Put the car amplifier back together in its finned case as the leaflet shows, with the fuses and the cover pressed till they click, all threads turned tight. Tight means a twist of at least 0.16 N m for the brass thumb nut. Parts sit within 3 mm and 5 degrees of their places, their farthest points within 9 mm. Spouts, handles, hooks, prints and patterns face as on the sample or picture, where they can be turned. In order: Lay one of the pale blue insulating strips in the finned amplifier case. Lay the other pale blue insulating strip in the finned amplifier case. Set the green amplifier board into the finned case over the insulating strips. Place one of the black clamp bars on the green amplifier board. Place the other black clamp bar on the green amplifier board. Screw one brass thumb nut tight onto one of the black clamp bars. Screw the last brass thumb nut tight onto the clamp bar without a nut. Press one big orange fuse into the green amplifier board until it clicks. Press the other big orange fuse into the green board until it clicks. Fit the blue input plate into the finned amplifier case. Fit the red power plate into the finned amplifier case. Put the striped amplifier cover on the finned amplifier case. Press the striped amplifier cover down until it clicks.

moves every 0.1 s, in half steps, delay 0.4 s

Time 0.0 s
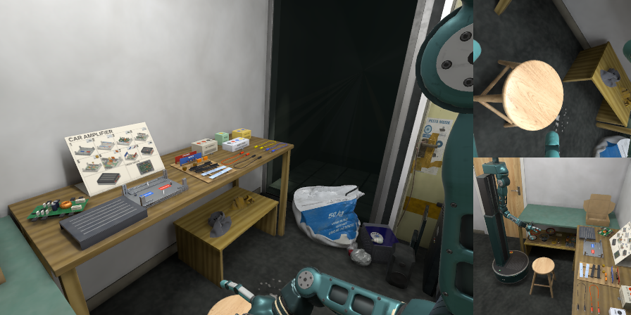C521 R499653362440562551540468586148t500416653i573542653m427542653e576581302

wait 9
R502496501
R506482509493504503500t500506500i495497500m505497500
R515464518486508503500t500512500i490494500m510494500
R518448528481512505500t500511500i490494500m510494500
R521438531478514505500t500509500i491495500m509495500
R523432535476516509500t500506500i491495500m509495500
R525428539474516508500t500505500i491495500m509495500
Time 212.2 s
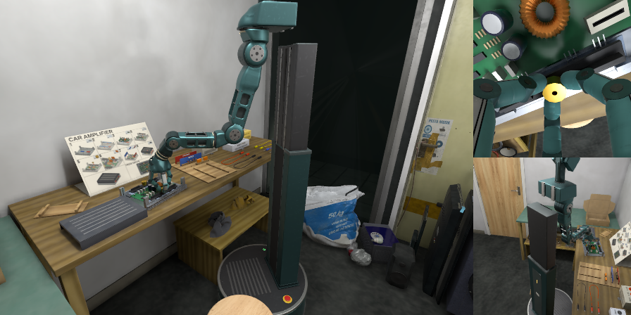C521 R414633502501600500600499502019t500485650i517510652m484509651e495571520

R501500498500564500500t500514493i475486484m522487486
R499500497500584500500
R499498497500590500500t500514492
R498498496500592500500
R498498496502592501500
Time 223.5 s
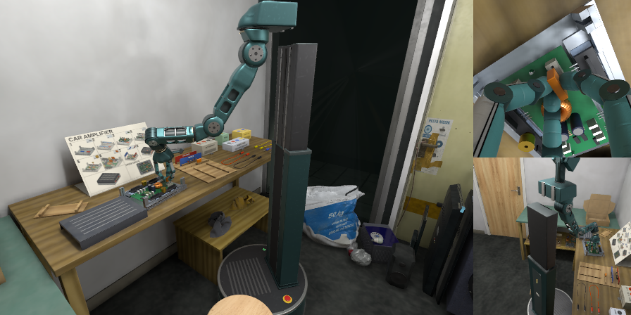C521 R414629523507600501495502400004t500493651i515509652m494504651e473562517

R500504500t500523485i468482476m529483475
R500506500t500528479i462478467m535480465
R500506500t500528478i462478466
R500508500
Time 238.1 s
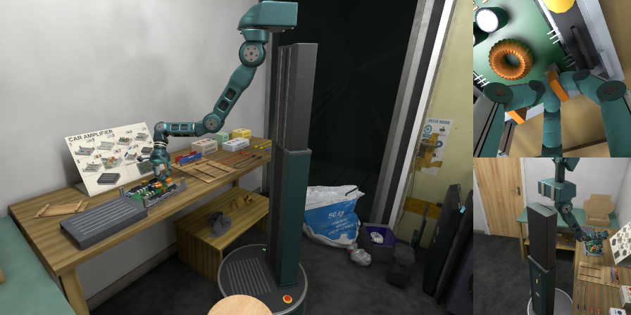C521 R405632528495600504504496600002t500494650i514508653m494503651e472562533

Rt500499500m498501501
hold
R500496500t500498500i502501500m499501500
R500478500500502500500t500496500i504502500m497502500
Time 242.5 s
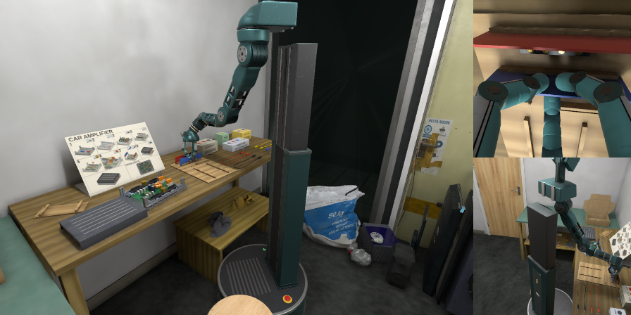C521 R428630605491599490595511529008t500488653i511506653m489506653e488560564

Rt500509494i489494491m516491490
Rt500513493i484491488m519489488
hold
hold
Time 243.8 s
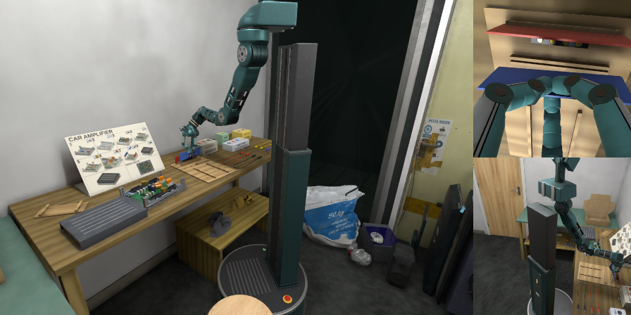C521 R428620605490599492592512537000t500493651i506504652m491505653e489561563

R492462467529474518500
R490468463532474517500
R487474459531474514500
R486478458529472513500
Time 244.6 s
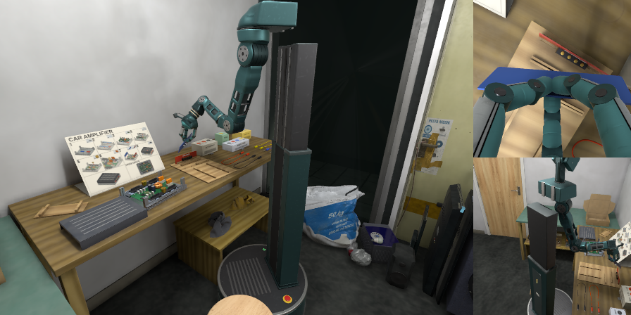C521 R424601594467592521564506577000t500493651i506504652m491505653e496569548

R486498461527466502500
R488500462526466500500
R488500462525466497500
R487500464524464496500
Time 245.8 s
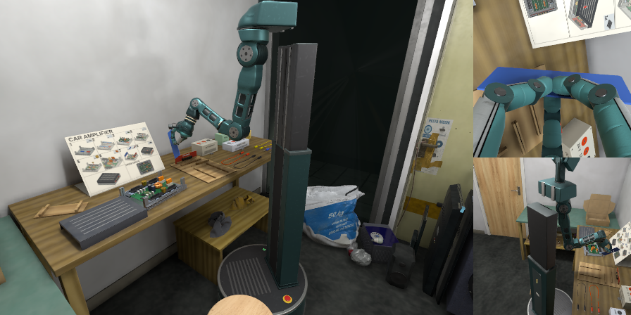C521 R415597569439572533494454588000t500493651i506504652m491505653e501573535

R493500472525464494500
R491500473525466494500
R491500473526466495500
R490500475526466495500
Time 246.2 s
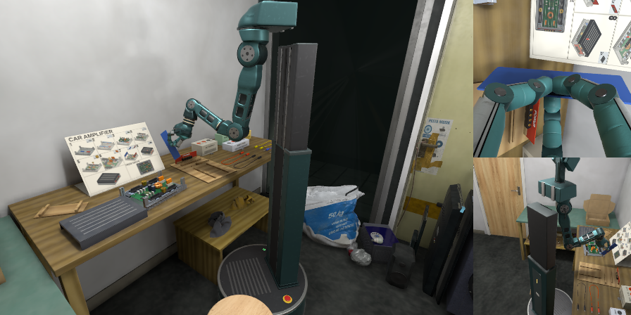C521 R412597563433568530470438573000t500493651i506504652m491505653e501573533

R491500476526464495500
R491500476525464494500
R492500474525466494500
R491498473528466493500
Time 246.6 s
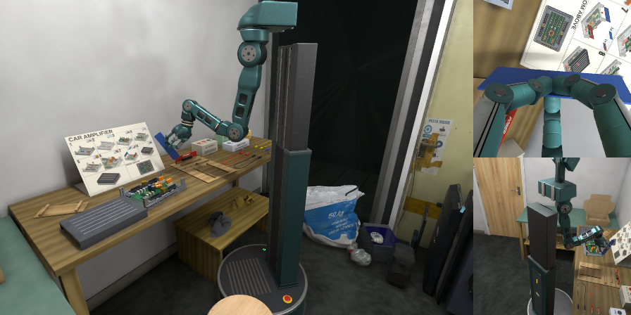C521 R410597557429566525451428549000t500493651i506504652m491505653e500573531

R491500473528466493500
R490500475526466495500
R490500475526466495500
R490498475526464495500
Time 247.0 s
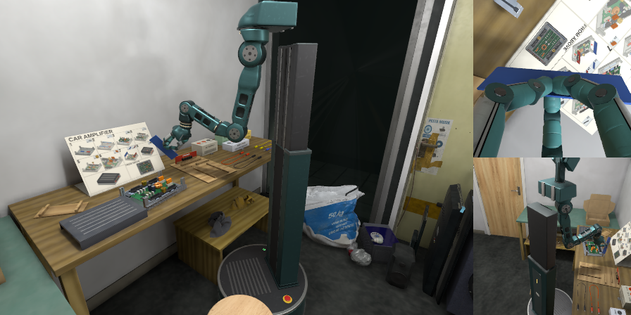C521 R408597550425564517437423515000t500493651i506504652m491505653e499573529

R491498473525464494500
R491500473525466494500
R489500472526466495500
R489498472526466495500
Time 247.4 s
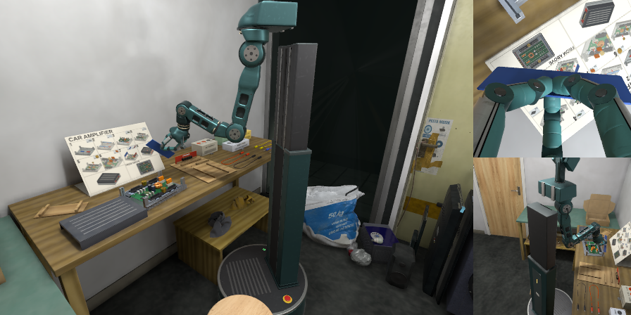C521 R406597544424565510435427482000t500493651i506504652m491505653e498572528

R489498472526466492500
R490500470526464492500
R488500469525464494500
R487498468526466495500
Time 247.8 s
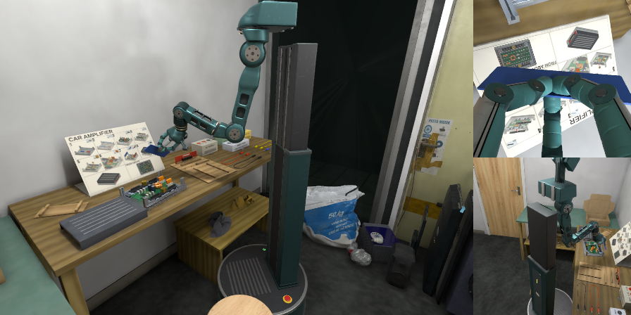C521 R404597539425566504439434455000t500493651i506504652m491505653e498572526

R488498467525466494500
R487498464524466491500
R486500466525466490500
R485500463525466490500
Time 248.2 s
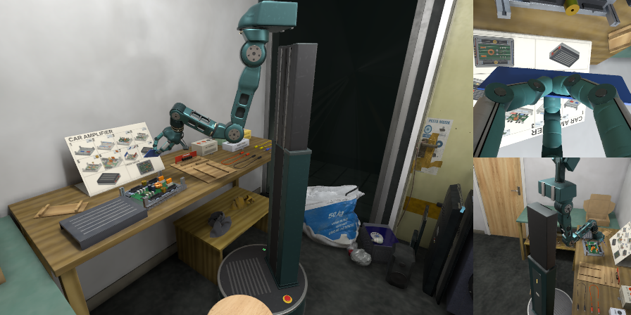C521 R402597532429570497452449429000t500493651i506504652m491505653e496572525

R485498460525466490500
R483498459524466487500
R482498456524468484500
R482498454523470481500
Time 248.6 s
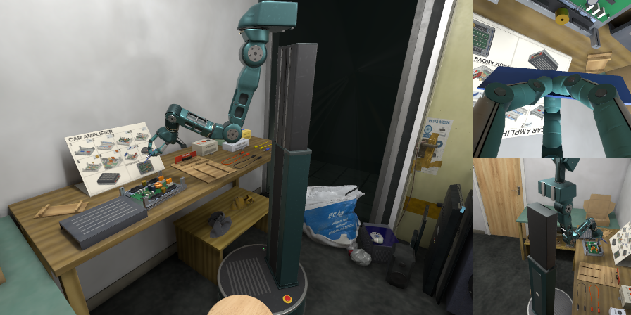C521 R399598525435575493471467410000t500493651i506504652m491505653e493571522

R481498451522470479500
R479500450523472474500
R479500450521476470500
R479500447519478469500
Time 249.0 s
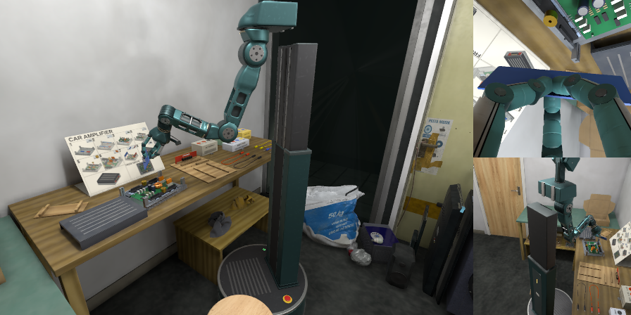C521 R396597516444583493493487401000t500493651i506504652m491505653e487569518

R477500446519476472500
R478502444519472477500
R479504443517470480500
R482508449513470487500
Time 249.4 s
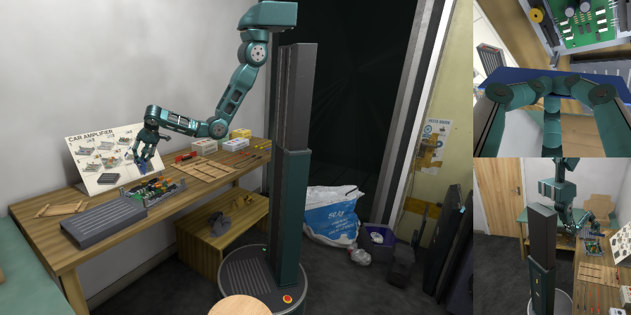C521 R392598505463593498513503401000t500493651i506504652m491505653e475562511

R486512458507476493500
R492510479502486497500
R497502493
hold
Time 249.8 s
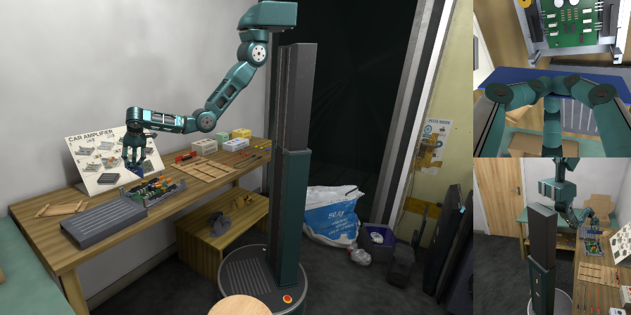C521 R387599493481598507534513407000t500493651i506504652m491505653e464552501

hold
hold
hold
R502510501e500510500
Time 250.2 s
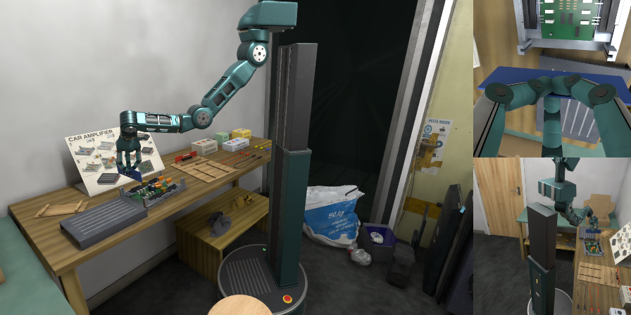C521 R385600487483598508546515412000t500493651i506504652m491505653e462548497

R502526501e500526500
R500542500e500538500
R500548500e498542499
R500546500e498540499
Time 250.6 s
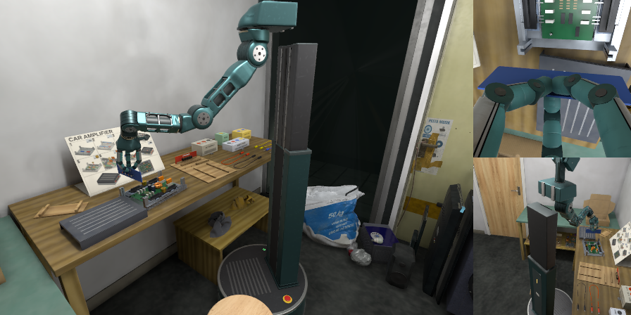C521 R385601487483598508546515412000t500493651i506504652m491505653e462549498

R500540500e498538499
R500532500e498538499
R500518500e498534499
hold
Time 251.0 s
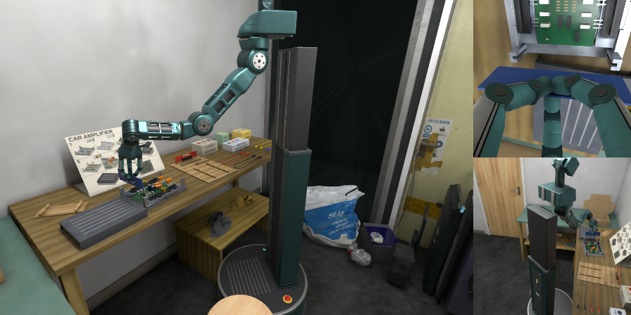C521 R386611487483598508545515412000t500493651i506504652m491505653e462558498

hold
hold
hold
hold
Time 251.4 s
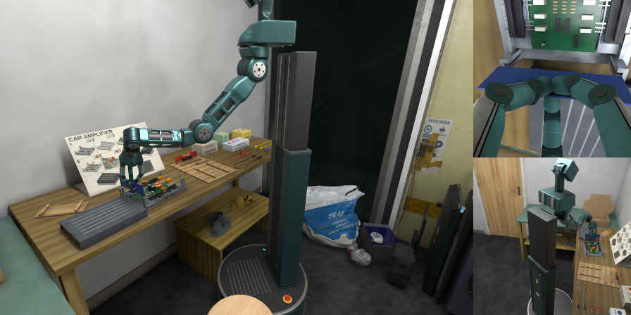C521 R386616487483598508545515412000t500493651i506504652m491505653e462564498

R502500501498498503500
R504500500495498509500
R504502500494498506500
R502506501
R499508502
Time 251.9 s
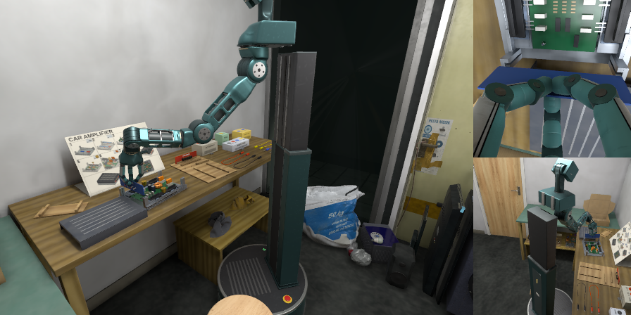C521 R385616487483598508546515412000t500493651i506504652m491505653e463565498

R498510499
R498510499
R501506498
R504504498
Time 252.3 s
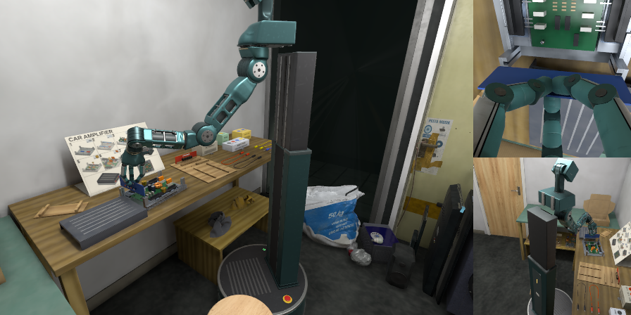C521 R386616487480598504546513412000t500493651i506504652m491505653e465567499

R504504498498500499500
R502506501498500496500
R499508502497500493500
R497510501
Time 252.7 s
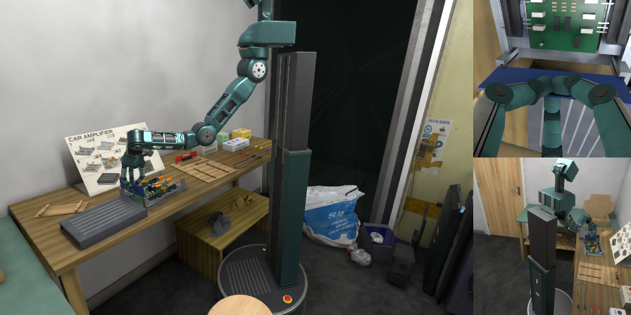C521 R386619487480598504546513412000t500493651i506504652m491505653e465567499

R499512502498500499500
hold
hold
hold
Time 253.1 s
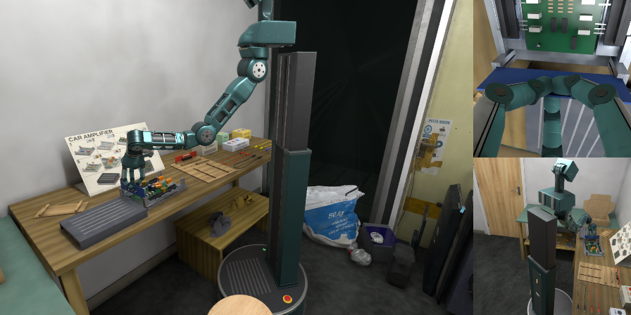C521 R386620487482598503547511412000t500493651i506504652m491505653e464567499

R500508500
R500516500
R500520500
R500522500
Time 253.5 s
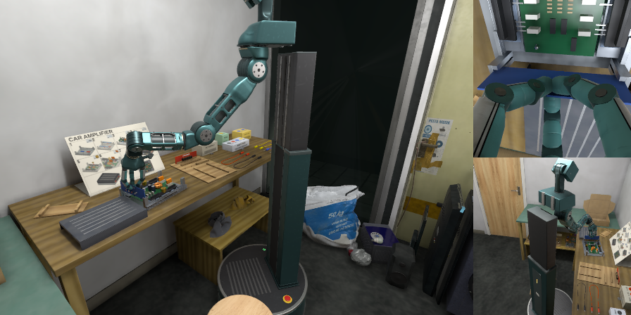C521 R386621487483598502547510412000t500493651i506504652m491505653e463566500

R500522500
R500522500
R500520500
R500514500
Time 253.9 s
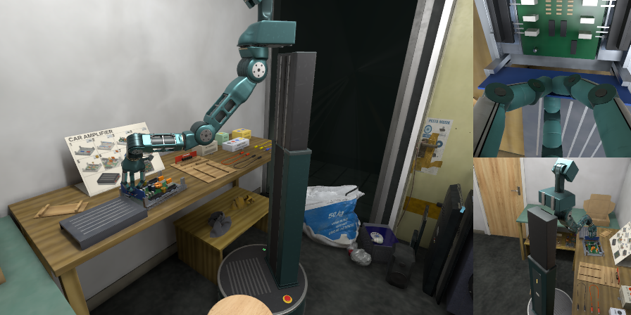C521 R386624487483598502547510412000t500493651i506504652m491505653e463566500

R500508500
R500506500
hold
hold
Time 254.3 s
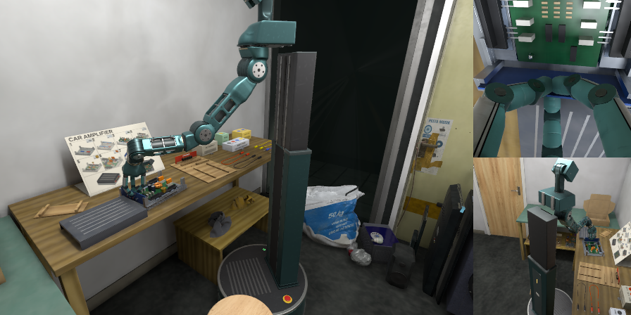C521 R386629487483598502547510412000t500493651i506504652m491505653e463566499

Rt500510494m517490489
Rt500506496i491495493m512493492
Rt500497499i500500498m503499497
Rt500492501i507504501m496502499
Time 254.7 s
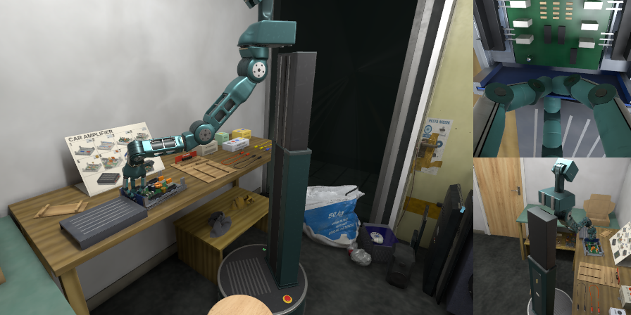C521 R386631487483598502547510412000t500493651i506504652m491505653e463565499

Rt500491502i508505502m495503500
Rt500492502i508505502m495503500
Rt500497501i504502501m497502501
Ri501500500m499500500
Rt500501500
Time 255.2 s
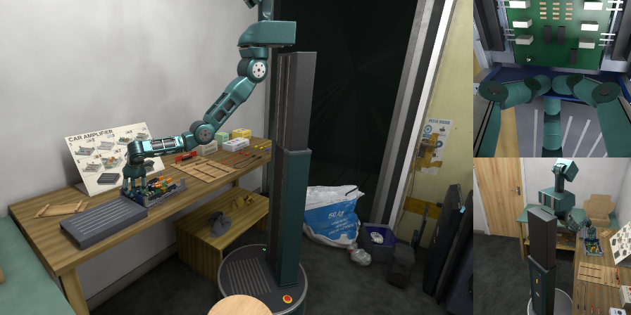C521 R386631487483598502547510412008t500488651i510506651m489506652e463566499

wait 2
R500476500500502500500
R502452504500504500500
R507436523496510502500
R515432549492520505500
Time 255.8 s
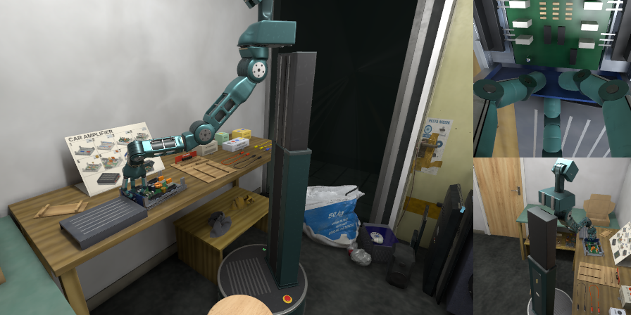C521 R386631487483598502547510412017t500483653i515508653m485508652e463566499

R522444575489528510500
R528464592487532513500
R531482603488534516500
R531492606490538517500
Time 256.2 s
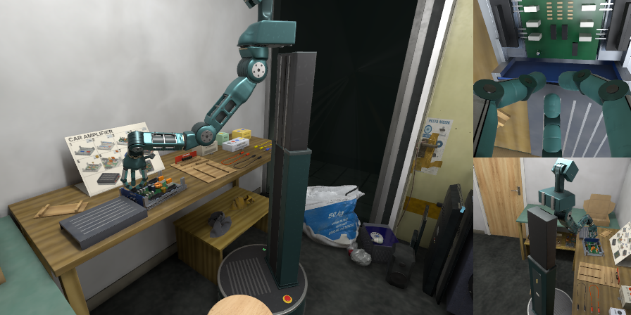C521 R387620491481598501541509409017t500483653i515508653m485508652e464567501

R531498606492542514500
R531500606492544509500
R530502605493544507500
R531500603492544505500
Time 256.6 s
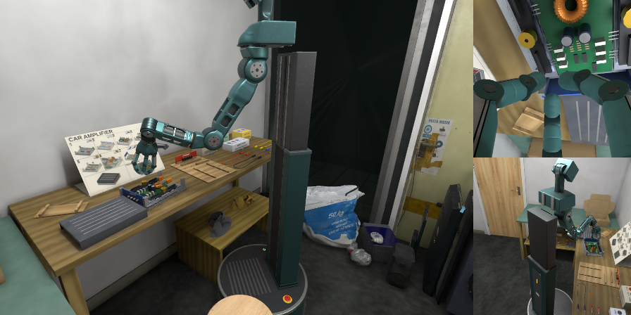C521 R392613511471596498517503402017t500483653i515508653m485508652e472576511

R531500603494544506500
R530500605496542507500
R531500603496540510500
R531500603495540511500
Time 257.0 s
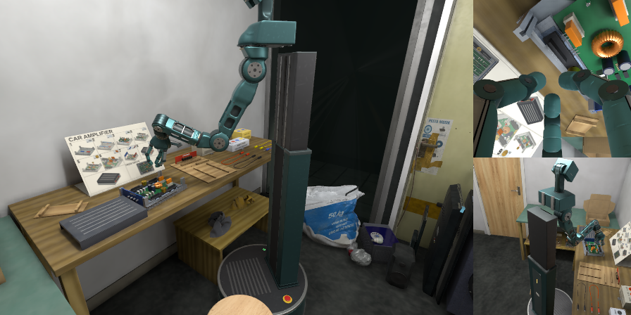C521 R399613534463593503484497401017t500483653i515508653m485508652e478581521

R531500603496540510500
R530500605496540510500
R528500604490540505500
R530500605484538500500
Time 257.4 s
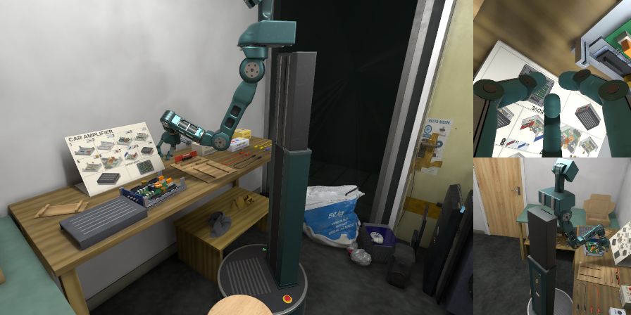C521 R405612557459591510455490411017t500483653i515508653m485508652e481582528

R528498607481536500500
R530502605481534500500
R529506602481534500500
R526512596480532497500
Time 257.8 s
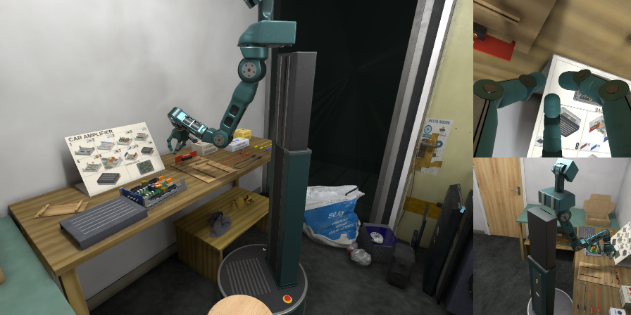C521 R412612580459590517431482430017t500483653i515508653m485508652e482582536

R521516574482526491500
R511520547482518487500
R503516523481510481500
R498508511478506475500
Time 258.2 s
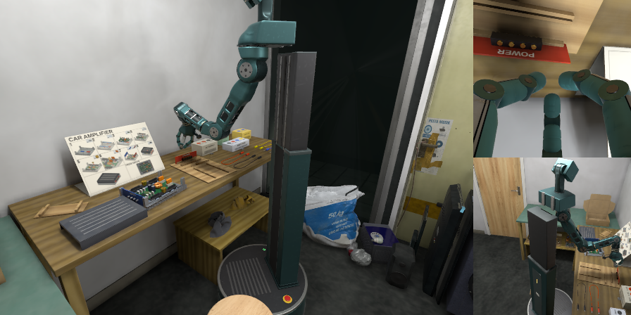C521 R418614603463592513416473453017t500483653i515508653m485508652e477576550

R498506503477504472500
R500514500489504484500
R501522498503502502500
R502518497506502509500
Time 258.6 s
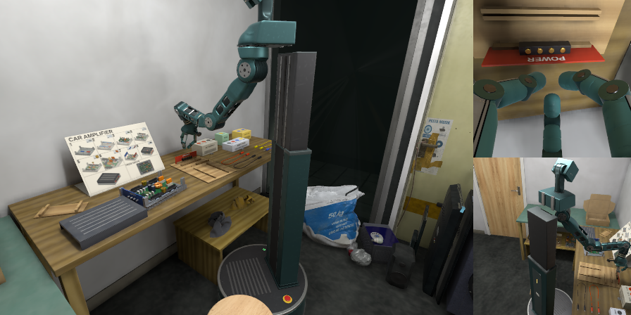C521 R420618612478598501407479469017t500483653i515508653m485508652e468563565

hold
hold
R500502500
hold
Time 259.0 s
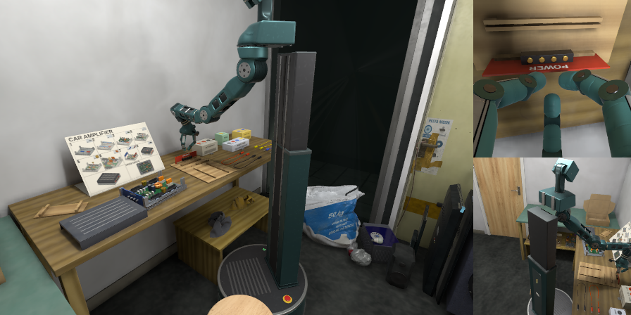C521 R420621612482598498406483471017t500483653i515508653m485508652e465559567

hold
R501514498498498499500
R501528498
R498532499
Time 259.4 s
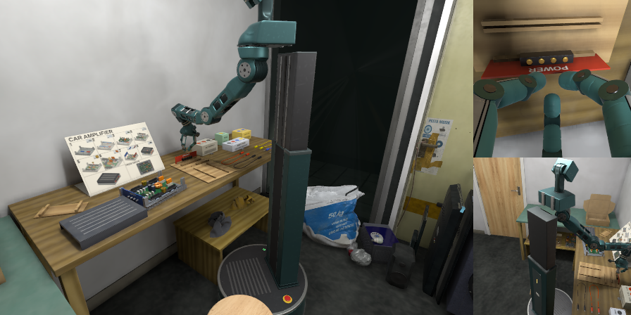C521 R420621612481598499406482471017t500483653i515508653m485508652e466560566

R498528499
R500522500
R500516500t500503500i497498500m502499500
R500510500t500505500i495497500m504498500
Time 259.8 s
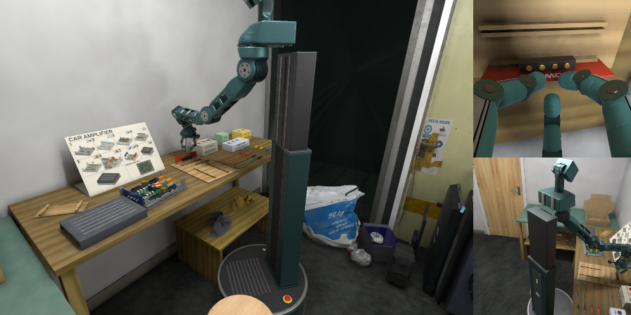C521 R420626612482598498406482471017t500483653i515508653m485508652e465560567

R500506500t500505500
R500504500t500506500i495497500m504498500
Rt500505500i495497500m504498500
Rt500505500i495497500m504498500
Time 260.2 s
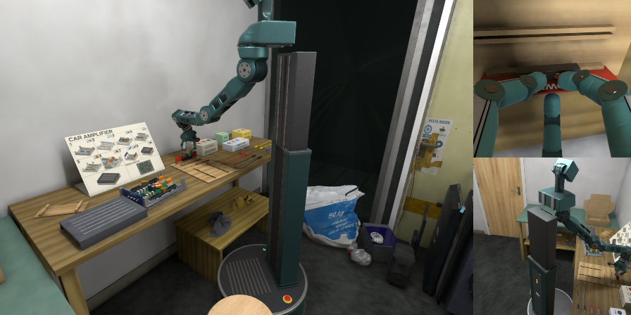C521 R420630612482598498406482471014t500485653i513508653m486508652e465559567

Rt500502499i497498498m503498498
R500502500t500506496i491495494m509495494
Rt500511493i486492489m515491490
Rt500512493i484491489m516491490
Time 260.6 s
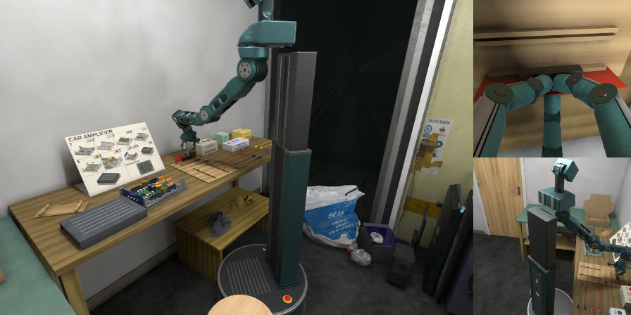C521 R420630612482598498406482471004t500492653i508505653m489506653e465559567

Rt500512493m516491490
hold
hold
R500478500
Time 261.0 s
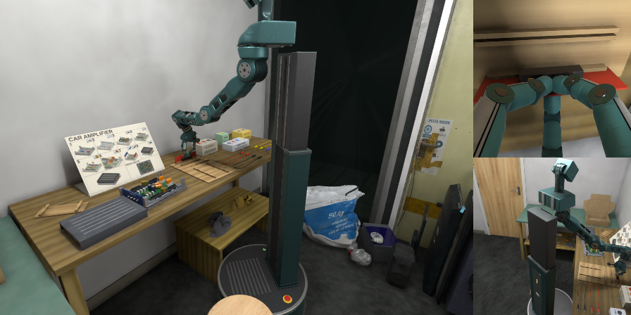C521 R420631612482598498406482471000t500493652i506504652m491505652e465559567

R500460500
R501454498503496499500
R500458496506490501500
R500462493513486510500
R500464488521482515500
R500460477525476513500
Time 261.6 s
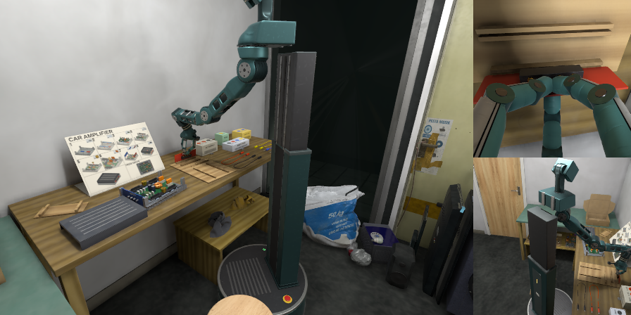C521 R420626612482598498406482471000t500493651i506503652m491505652e465560567

R499456464525472508500
R498460450527468502500
R496468441526466500500
R494476438524466499500
